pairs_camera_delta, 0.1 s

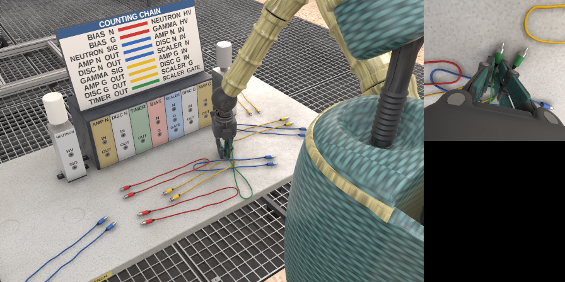R 45 37 1547, 1 77 64, 98 -14 15, 12. Camera 961, -3 -81 -59

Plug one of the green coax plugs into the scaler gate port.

position x=+0 y=+0 z=+0 rotation rx=+0.3 ry=+0.0 rz=+0.1 grip=-6
